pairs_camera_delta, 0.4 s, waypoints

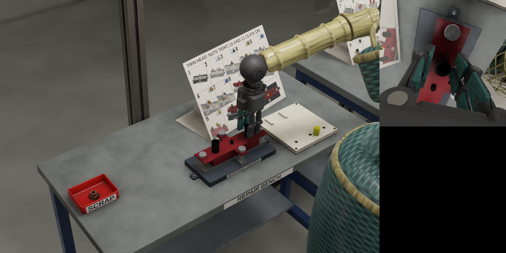R 199 2 1826, 0 80 61, 59 49 -64, 38. Base. Camera 1211, 0 -80 -60

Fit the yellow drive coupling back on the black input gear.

position x=+10 y=-28 z=-18 | base forward=+0 left=+0 turn_left=+0.0
